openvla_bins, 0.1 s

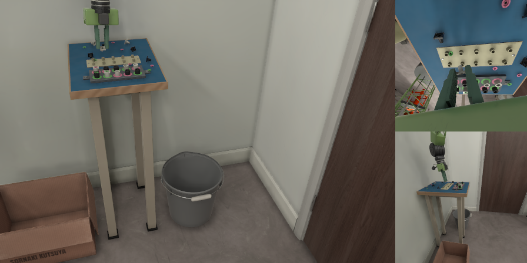R -340 -293 1334, -6 92 39, 90 -12 43, 19. Camera 1401, 4 -81 -58

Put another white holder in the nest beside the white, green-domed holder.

136 136 116 117 135 123 34
